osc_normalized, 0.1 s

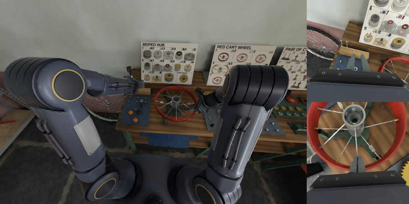R 476 -217 79, 21 37 -91, 87 -50 -1, 2. L 578 163 182, 76 5 -65, 14 -99 9, 16. Base. Head 5 52. Camera 48 6 679, 61 5 -79, 9 -100 0

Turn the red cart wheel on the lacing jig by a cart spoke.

[0.000, 0.000, 0.000, 0.000, 0.000, 0.000, 1.00, 0.017, 0.067, -0.021, 0.031, -0.049, -0.036, 0.71, 0.000, 0.000, 0.000, 0.000, 0.000]
